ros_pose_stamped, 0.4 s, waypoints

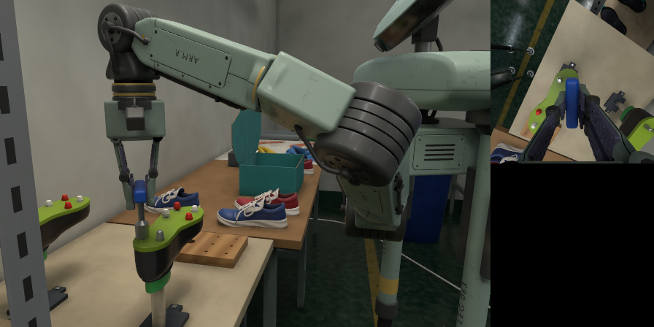R 662 87 248, 0 0 -100, 99 14 0, 16. Camera 568 680 420, -12 -97 -21, -99 12 0
pose: {position: {x: 0.6621, y: 0.0868, z: 0.2484}, orientation: {x: -0.655, y: -0.756, z: -0.002, w: 0.000}}
gripper: {position: 0.0164}

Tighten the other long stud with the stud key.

pose: {position: {x: 0.6618, y: 0.0865, z: 0.2475}, orientation: {x: -0.692, y: -0.722, z: -0.002, w: 0.000}}
gripper: {position: 0.0003}
